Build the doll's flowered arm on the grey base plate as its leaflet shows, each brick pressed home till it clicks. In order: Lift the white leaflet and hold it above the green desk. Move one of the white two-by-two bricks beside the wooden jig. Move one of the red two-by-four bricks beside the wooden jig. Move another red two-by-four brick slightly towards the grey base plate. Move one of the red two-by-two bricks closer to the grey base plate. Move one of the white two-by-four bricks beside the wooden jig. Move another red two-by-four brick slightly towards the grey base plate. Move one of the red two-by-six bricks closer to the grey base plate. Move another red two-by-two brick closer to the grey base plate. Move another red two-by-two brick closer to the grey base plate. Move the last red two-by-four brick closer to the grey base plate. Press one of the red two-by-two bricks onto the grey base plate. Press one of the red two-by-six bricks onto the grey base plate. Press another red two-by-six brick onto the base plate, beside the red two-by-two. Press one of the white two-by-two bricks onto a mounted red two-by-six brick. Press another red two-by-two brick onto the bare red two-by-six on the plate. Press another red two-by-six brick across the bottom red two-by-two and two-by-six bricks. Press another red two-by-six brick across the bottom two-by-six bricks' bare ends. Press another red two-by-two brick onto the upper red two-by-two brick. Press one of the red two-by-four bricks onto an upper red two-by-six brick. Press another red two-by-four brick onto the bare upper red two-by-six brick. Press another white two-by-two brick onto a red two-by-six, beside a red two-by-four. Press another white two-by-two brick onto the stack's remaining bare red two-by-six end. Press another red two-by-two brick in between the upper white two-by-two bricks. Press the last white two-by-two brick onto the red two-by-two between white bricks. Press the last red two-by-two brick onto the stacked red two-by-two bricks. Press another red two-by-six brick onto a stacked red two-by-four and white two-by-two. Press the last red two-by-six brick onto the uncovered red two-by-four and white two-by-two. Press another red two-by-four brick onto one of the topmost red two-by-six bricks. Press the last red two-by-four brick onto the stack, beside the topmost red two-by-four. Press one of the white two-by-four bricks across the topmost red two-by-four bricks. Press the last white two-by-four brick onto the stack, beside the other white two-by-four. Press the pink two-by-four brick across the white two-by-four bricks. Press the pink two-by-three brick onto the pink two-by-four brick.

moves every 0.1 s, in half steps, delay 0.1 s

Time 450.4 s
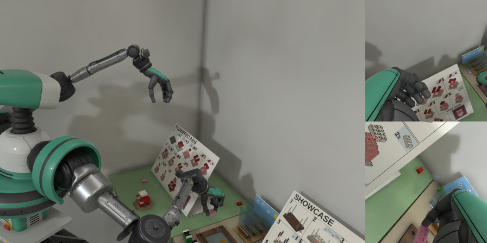C522 R533695489516597482577499564017t516524625i515565626m507545563r490542557l478542551e483646400 L481595537505593465409490460045t515483624i521423625m504423625r487423622l472420609e380584533

R391482553491448492500
R388496559499440502500
R385500555503438507500
R382506548506440513500
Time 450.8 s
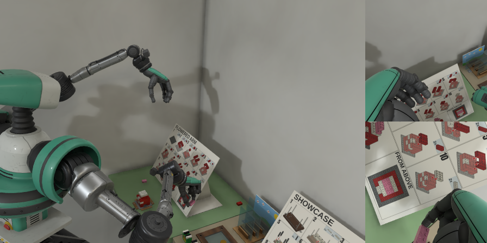C522 R511693501525596488546499589017t516524625i515565626m507545563r490543556l478542550e483644399 L481595537505594465409490460045t515483624i521423625m504423625r487423622l472420609e380584533

R378510543506442520500
R379512542506442525500
R383512544505442526500
R391510549502442524500
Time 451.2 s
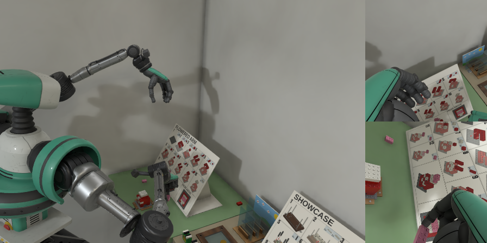C522 R485696510512599499506501600017t516524625i515565626m507545563r490543556l478542550e484646402 L481594537505594465409490460045t515483624i521423625m504423625r487423622l472420609e380584533

R401504555502440520500
R412504561501440514500
R424506564499442509500
R446512551501456505500
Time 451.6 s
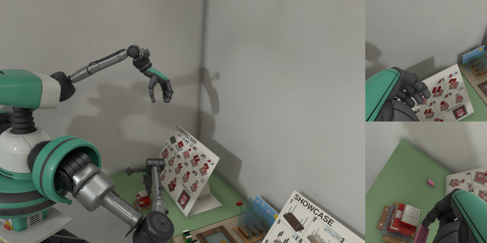C522 R467698522501600500464501593017t516524625i515565626m507545563r490543556l478542550e483658418 L481595537505594465409490460045t515483624i521423625m504423625r487423622l472420609e380584533

R469518533503474502500
R486516515503488502500
hold
R500500500
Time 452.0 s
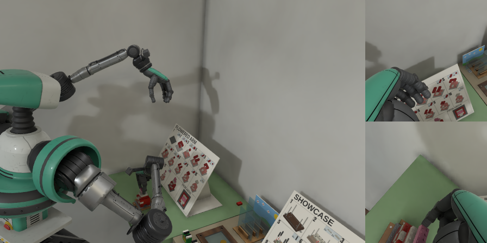C522 R462701527500600501453499588017t516524625i515565626m507545563r490543556l478542550e482662423 L481595537505594465409490460045t515483624i521423625m504423625r487423622l472420609e380584533

hold
hold
R502502501500498500500
R502506501
R502506501498498499500
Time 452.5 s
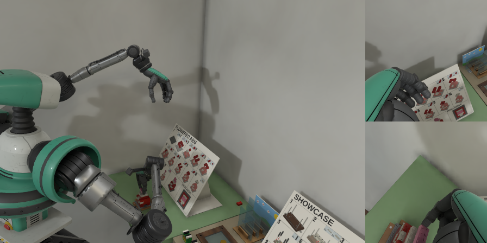C522 R463701527500600501453499588017t516524625i515565626m507545563r490543556l478542550e482662423 L481595537505593465409490460045t515483624i521423625m504423625r487423622l472420609e380584533

R500504500
R500504500
hold
R501504498
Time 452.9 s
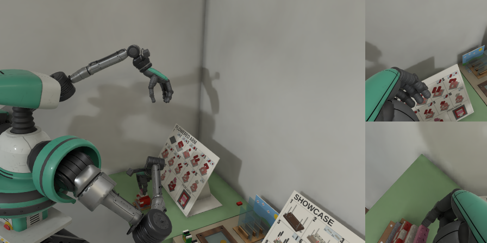C522 R463702527500600501452499588017t516524625i515565626m507545563r490543556l478542550e482662424 L481595537505594465409490460045t515483624i521423625m504423625r487423622l472420609e380584533

R502504497
R504504493
R502504492
R501504494
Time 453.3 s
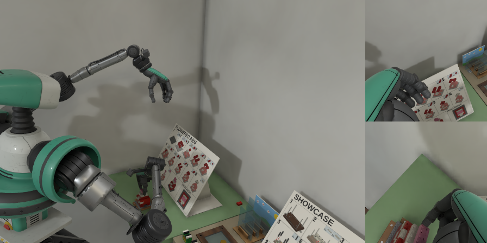C522 R463702526500600501452499588016t516524624i515566626m507545563r490543556l478542550e482662423 L481595538505593465409490460045t515483624i521423625m504423625r487423622l472420609e380584533

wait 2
R499504497
R498504499
R496504502
R495504504
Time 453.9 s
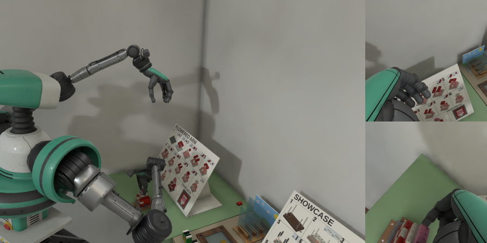C522 R463702526500600501452499588016t515525624i515566626m507545563r490543556l478542550e482662423 L481595538505593465409490460045t515483624i521423625m504423625r487423622l472420609e380584533

R495504504
R495502504
hold
R496504502
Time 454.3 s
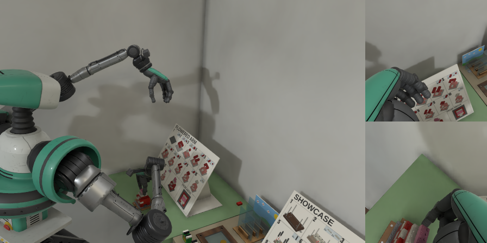C522 R463702527500600501452499588016t515524624i515565626m507545563r490543556l478542550e482662424 L481595537505594465409490460045t515483624i521423625m504423625r487423622l472420609e380584533

hold
hold
R501504498t501510498i501491498
R504504498t500503499i500497499
R504502498t500499500i500501500
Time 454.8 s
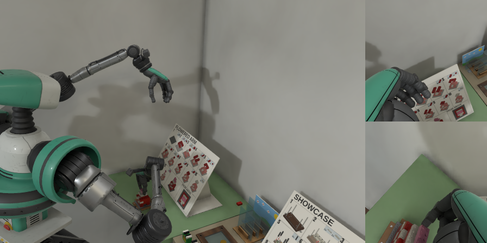C522 R463702527500600501452499588017t515523625i515565626m507545563r490543556l478542550e482662424 L481595537505594465409490460045t515483624i521423625m504423625r487423622l472420609e380584533

R503500499t500499500i500501500
R503498499t500498500i500502500
R500492500t500498500i500502500
R500480500t500495500i500507500m500500502r500499501l500499501
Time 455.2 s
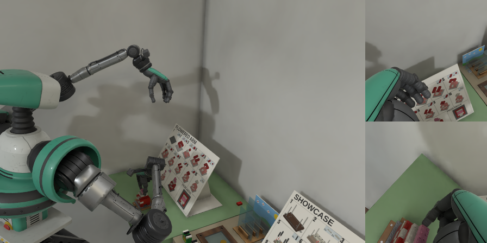C522 R463702527500600501452500588020t515521624i515568626m507545563r490543556l478542550e482662424 L481595538505593465409490460045t515483624i521423625m504423625r487423622l472420609e380584533

R499470502502500501500i500508500m500499506r500497503l501497503
R493470512505500503500t500498500i500505500r500498506l500499504
R486476524510500506500t500501500m500500506l500499503
R486484524512500507500m499500506r500500503l500499505
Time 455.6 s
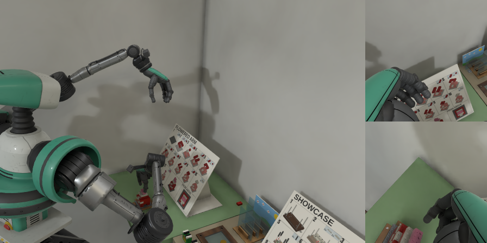C522 R462696528498600503452496588027t515517624i515575626m507544569r490540560l478540554e482662425 L481594537505594465409490460045t515483624i521423625m504423625r487423622l472420609e380584533

R491490515510500506500r500500502l501499504
R496496507r500500502l501500504
Rm500500501r500500502
Rr500500502
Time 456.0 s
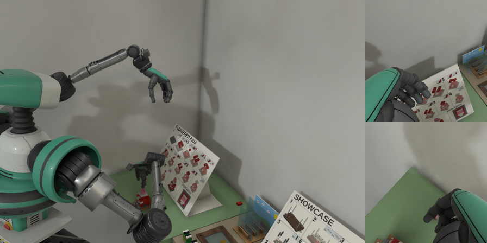C522 R460695532495599509452490587026t515519624i515575626m506544574r490540564l479539559e482663426 L481595537505594465409490460045t515483624i521423625m504423625r487423622l472420609e380584533

Rr500500502
R498500499
R495510497
R493522496
R495528497
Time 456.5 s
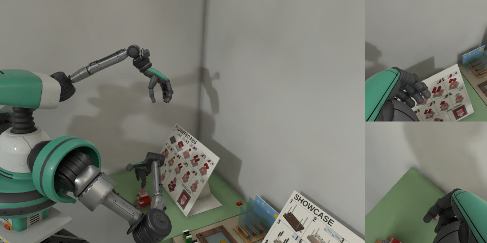C522 R460696531495599509452490587026t515519624i515575626m506543574r490540566l479539559e481664425 L481595537505593465409490460045t515483624i521423625m504423625r487423622l472420609e380584533

R497526501
R497524501
R497534501500500500500
R499536502
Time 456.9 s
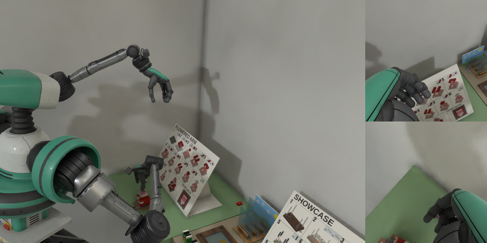C522 R459699531496599509452490587026t515518624i515575626m506543574r490540566l479539559e481664425 L480594537505594465409490460045t515483624i521423625m504423625r487423622l472420609e380583533

R499532502
R502512501
R503494502
R504492512t501500501
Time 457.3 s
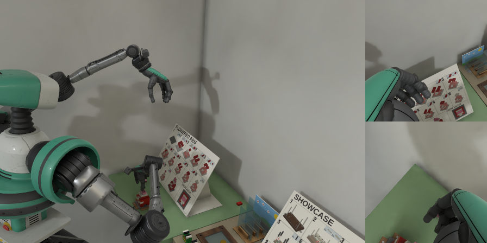C522 R459699531496600508452491587025t515519624i515575626m506543574r490540566l479539559e481664425 L481595537505594465409490460045t515483624i521423625m504423625r487423622l472420609e380584533

R503498518
R499518513
R499532506
R499536502
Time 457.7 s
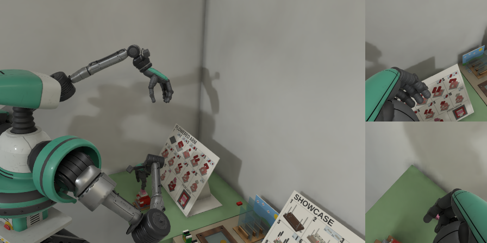C522 R460698534496599509452490587027t515518624i515575626m506543574r490540566l479539559e480665428 L481594537505594465409490460045t515483624i521423625m504423625r487423622l472420609e380583533

R499532502
R502512501
R503494499
R501492491
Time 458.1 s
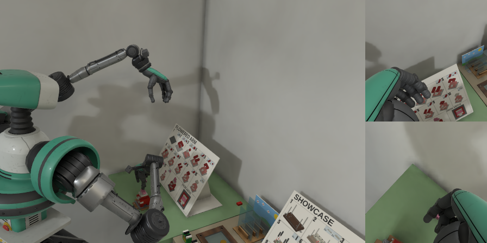C522 R460699534496600508452491587026t515519624i515575626m506543574r490540566l479539559e481665428 L481595537505594465409490460045t515483624i521423625m504423625r487423622l472420609e380584533

R497498482
R495518485
R496532495
R497536501t500499500
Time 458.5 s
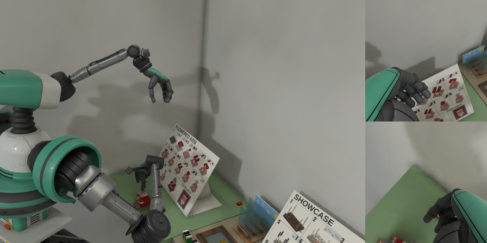C522 R460698532496599510452489587024t514520624i515575626m506543574r490540566l479539559e481664425 L481594537505594465409490460045t515483624i521423625m504423625r487423622l472420609e380583533

R499532502
R502512501t502497501
R503494499
R501492505
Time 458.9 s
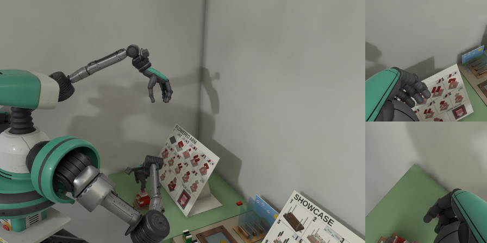C522 R460699531496600508452491587023t514521624i515575626m506543574r490540566l479539559e481664425 L481595537505594465409490460045t515483624i521423625m504423625r487423622l472420609e380584533

R500498512
R497518510
R497532505t500501500
R499532502
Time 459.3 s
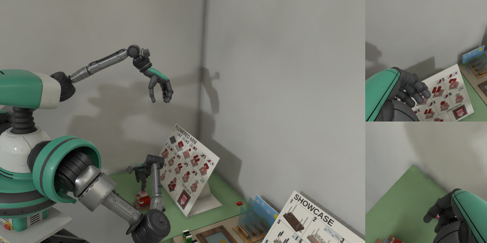C522 R460699533495599510452489587027t516517624i515575626m506543574r490540566l479539559e480665427 L481594537505594465409490460045t515483624i521423625m504423625r487423622l472420609e380583533

R500526500
R500508500
R503488499
R503474495t500501501
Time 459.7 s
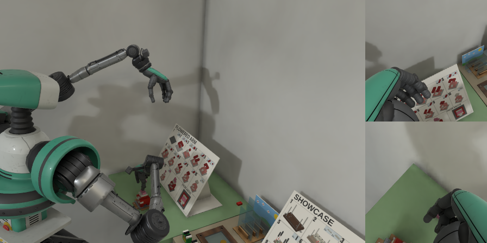C522 R460699533496600508452491587026t515519624i515575626m506543574r490540566l479539559e481665427 L481595537505594465409490460045t515483624i521423625m504423625r487423622l472420609e380584533

R502468489
R500480488
Rt500499500
hold
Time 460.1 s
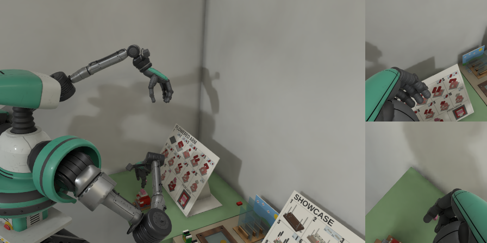C522 R460694531495599509452490587025t515519625i515575626m506543574r490540566l479539559e482663425 L481594537505594465409490460045t515483624i521423625m504423625r487423622l472420609e380584533

R501500503
R501502503
R503512502
R505522503
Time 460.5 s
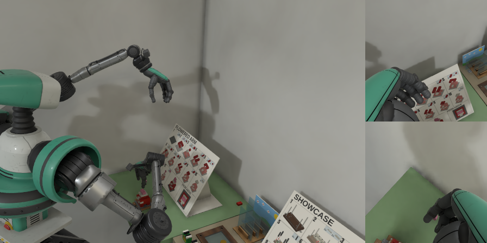C522 R461695532495599509452489587026t515518625i515575626m506543574r490540566l479539559e481663426 L481595538505593465409490460045t515483624i521423625m504423625r487423622l472420609e380584533

R503526502
R501528503
R499526502
R497532501t500501500
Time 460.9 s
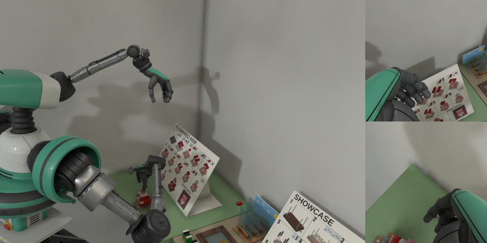C522 R461699532495599510452489587027t515517625i515575626m506543574r490540566l479539559e481664426 L481594537505594465409490460045t515483624i521423625m504423625r487423622l472420609e380583533

R497534501
R497530501t501502500
R500512500
R501490498e499504495
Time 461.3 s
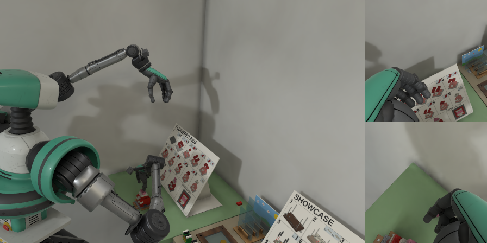C522 R461699532497600508452491587026t514518624i515575626m506543574r490540566l479539559e481664426 L480594537505594465409490460045t515483624i521423625m504423625r487423622l472420609e380584533

R497476498
R493470496
R494480494t500499500
R497492498
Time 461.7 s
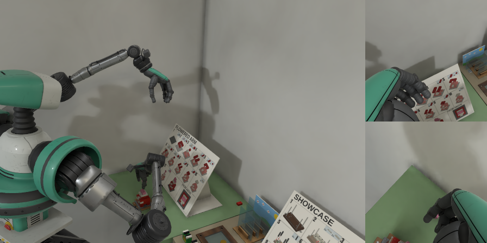C522 R460695532495599509452490587025t515520624i515575626m506543574r490540566l479539559e481664426 L481595538505593465409490460045t515483624i521423625m504423625r487423622l472420609e380584533

hold
hold
hold
hold
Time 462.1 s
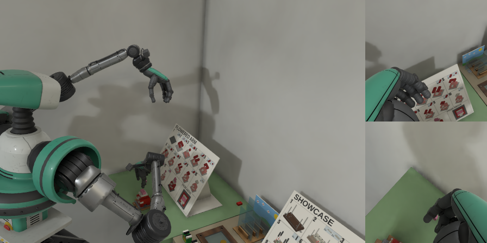C522 R460695532495599509452490587026t515519624i515575626m506543574r490540566l479539559e481664426 L481595538505594465409490460045t515483624i521423625m504423625r487423622l472420609e380584533

R498496515499520502500t500505500i500494499
R498494531497542501500
R497502545497554501500i500495500
R498512550496560502500t500503500i500496500
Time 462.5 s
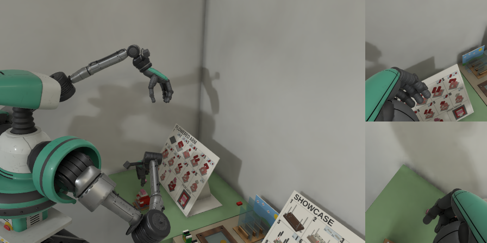C522 R460694536496600509470491595019t515523624i515570625m506543574r490540566l479539559e479667429 L481594537505594465409490460045t515483624i521423625m504423625r487423622l472420609e381584533

R497518552496562502500t501515496i502484496m500500498r500500498l500500498
R498520550496562500500t500501500i500497500m500500501r500500501l500499500
R498520550496562500500i499504501m500500501r500500501l500500501
R497520552497562501500l500500501
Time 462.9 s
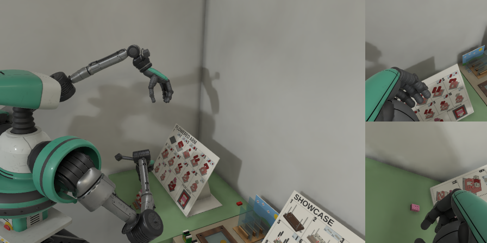C522 R460698547499600507514494599008t516530623i516562624m506543574r490540566l479539559e471675441 L481595537505594465409490460045t515483624i521423625m504423625r487423622l472420609e381584533

R497522552497562501500
R497522552496562500500
R498522550496562500500
R498522550496562500500
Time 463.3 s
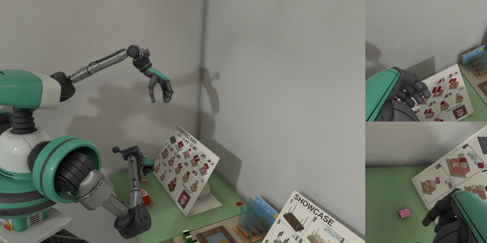C522 R460703557500600504556496583016t515525624i515568626m506543574r490540566l478539560e459679456 L481595537505594465409490460045t515483624i521423625m504423625r487423622l472420609e381584533

R496524549495562501500e460482581
R494526548495560501500e465472582
R500528539497554501500
R498528527497544501500
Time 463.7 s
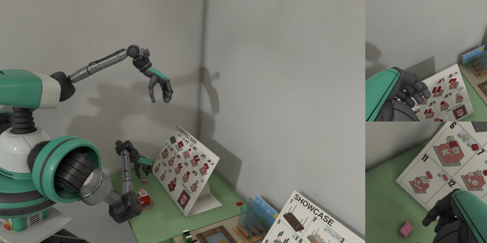C522 R459709567501600501586499551016t515525624i515568626m506543574r490540566l478539560e450675472 L481594537505594465409490460045t515483624i521423625m504423625r487423622l472420609e380584533

R499516513498526499500
hold
hold
R498500499500500500500
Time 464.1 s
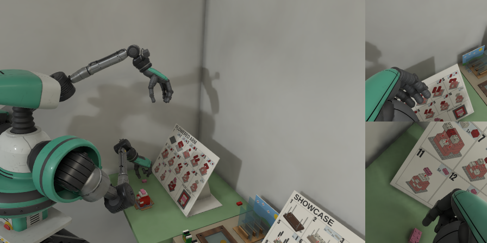C522 R459711570501600500593499536016t515525624i515568626m506543574r490540566l478539560e447674476 L481595538505593465409490460045t515483624i521423625m504423625r487423622l472420609e380584533

hold
R500502500
R503512502
R505522503
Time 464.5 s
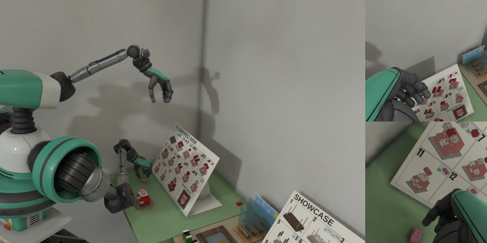C522 R459712570501600500593499536016t515525624i515568626m506543574r490540566l478539560e447674476 L481595538505593465409490460045t515483624i521423625m504423625r487423622l472420609e380584533

R502526501
R500524500
R500518500
R500510500
